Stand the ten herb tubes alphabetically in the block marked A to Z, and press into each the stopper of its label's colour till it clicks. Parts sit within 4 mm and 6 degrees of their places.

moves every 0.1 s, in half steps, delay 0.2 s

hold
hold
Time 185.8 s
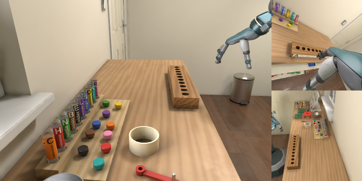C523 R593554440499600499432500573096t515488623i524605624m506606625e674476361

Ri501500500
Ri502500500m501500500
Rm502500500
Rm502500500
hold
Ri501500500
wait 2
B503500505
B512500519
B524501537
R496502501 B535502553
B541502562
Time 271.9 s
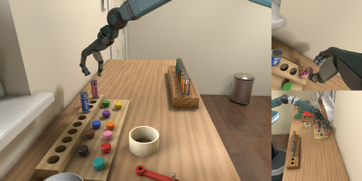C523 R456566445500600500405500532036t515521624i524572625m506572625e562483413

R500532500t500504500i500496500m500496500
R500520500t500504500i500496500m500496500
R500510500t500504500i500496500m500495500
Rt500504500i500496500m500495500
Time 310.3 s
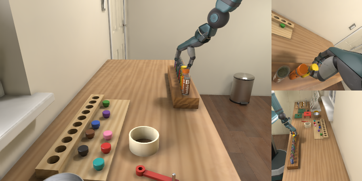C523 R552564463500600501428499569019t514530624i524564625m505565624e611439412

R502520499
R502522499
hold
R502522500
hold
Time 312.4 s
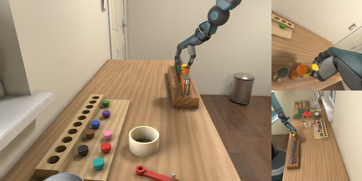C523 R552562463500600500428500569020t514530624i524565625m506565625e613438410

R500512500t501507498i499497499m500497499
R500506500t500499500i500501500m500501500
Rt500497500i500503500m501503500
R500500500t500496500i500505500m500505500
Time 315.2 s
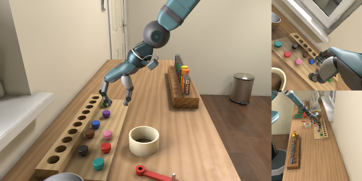C523 R481573388497600500400497502036t515521624i524573625m506572625e573460389

R425528420501486506500
R427528420499488506500
R437524431499490506500
R448520444499492506500
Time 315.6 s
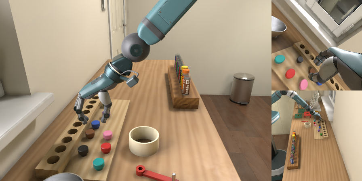C523 R463579370494600500401494491036t515521624i524573625m506572625e564473382

R464518460499494506500
R478516474499496506500
R489508487
hold
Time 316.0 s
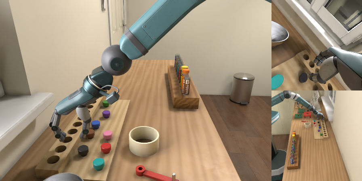C523 R456583361491600499401491487036t515521624i524573625m506572625e559482378

R500500500
hold
R501504502
R501516506500502500500
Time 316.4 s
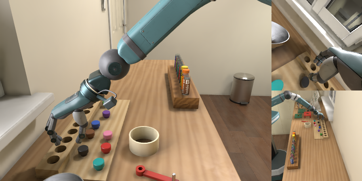C523 R454583360490599499401490487036t515521624i524573625m506572625e559483378

R500528510
R498526508
R501514502
R511504498
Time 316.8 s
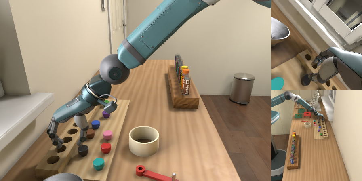C523 R454588361490599499401490488036t515521624i524573625m506572625e558485378

R517502496t500499501
R515494497
R515486497
R525486500501500494500
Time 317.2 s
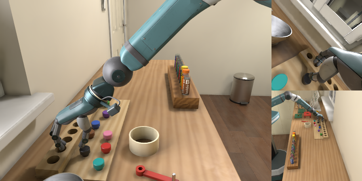C523 R457587361490599499401490488037t515521625i524573625m506572625e559483378

R534488502503500488500
R534494502501500486500
R527496500501500486500
R514498501
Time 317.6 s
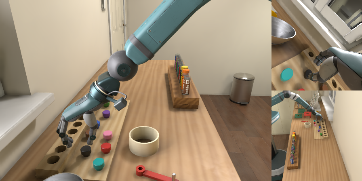C523 R464585361497600499401497487037t515520625i524573625m506572625e561478378

hold
hold
R500500500
R500502500t500502500i500501501
R500512500t500506499i500499500m500497499
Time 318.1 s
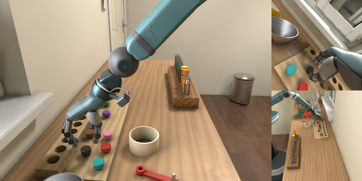C523 R465585361500600500401500487037t515520625i524573625m506572625e562477378

R500522502t500502500i500498500m500499500
R498528501
R500528500
R500518500
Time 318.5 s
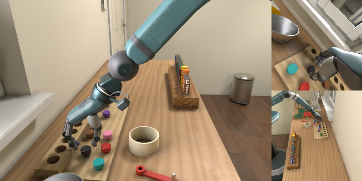C523 R465590362500600500401500487033t515523625i524572625m506571625e560480378

R500510500
hold
hold
Rt500506500i500495500m500495500
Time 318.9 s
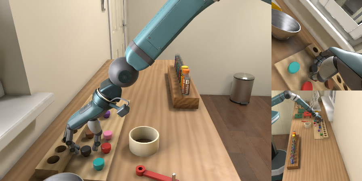C523 R465591361500600500401500487033t515523625i524571625m506571625e560482378

R502504500
Rt500506500i500495500m500495500
Rt500505500i500495500m500495500
Rt500502499i500499500m500499500
Rt500508498i499498499m500497499
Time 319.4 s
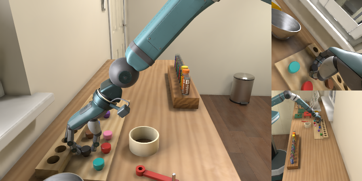C523 R465592362500600500401500487024t515527625i524567625m506566625e560482378

Rt501514496i499496499m500495498
Rt501517495i499493498m500493497
Rt502515495
Rt501515496i499492498m499492497
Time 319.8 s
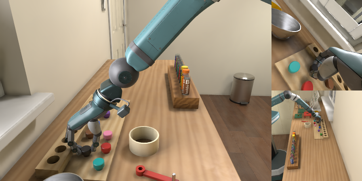C523 R465592361500600500401500487021t515530624i524566625m507566625e560482378

hold
hold
R500494500
R500486500
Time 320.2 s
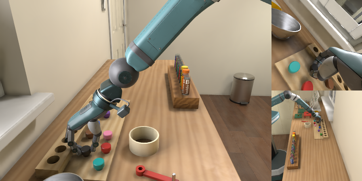C523 R465592361500600500401500487019t515530624i524565625m506565625e560482378

R500468500
R501452502
R514442520500502500500
R527442540500506500500t501514496i499492498m500492498
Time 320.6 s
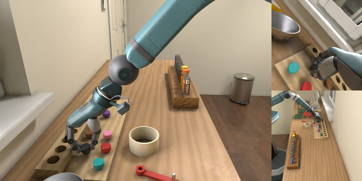C523 R465586362500600500401500487018t515531624i524565625m506564625e561478378

R543450562500510500500
R555460579500512498500
R561468589500514498500
R562470591500516498500
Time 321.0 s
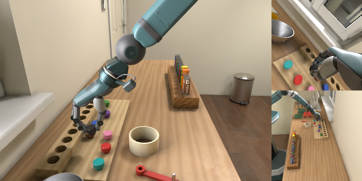C523 R472576371499600500400499492018t515531624i524565625m506564625e569465384

R564474592500518498500
R562476591500518498500
R562476593500518498500
R564476594500518498500
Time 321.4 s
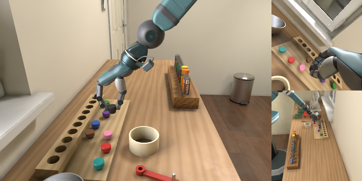C523 R485570390500600500400500504019t515530624i524565625m506564626e578455391

R566476592500518498500
R566478594500520500500
R566478594500522500500
R566480594500522498500
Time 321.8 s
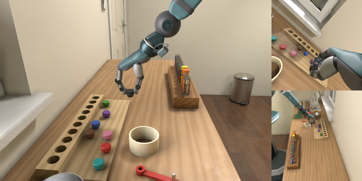C523 R500564411499600500402500520020t515529625i524565625m506565626e588447397

R567480595500522498500
R568480593500522498500
R570480593500522498500
R572482594500524498500
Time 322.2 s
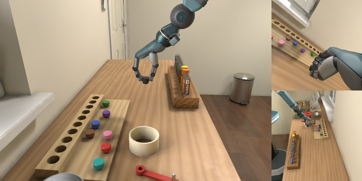C523 R514560430500600499407500536021t515529625i524565625m506565626e598442402

R572484594500524500500
R574486592502524500500
R577488591500526498500
R577488591500526498500
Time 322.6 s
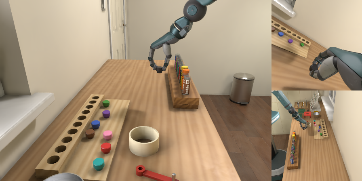C523 R528556448499600500414500552021t515529625i524565625m506565626e607439406

R580494587500526498500
R581498583502526500500
R573508573502522500500
R562516558500518498500
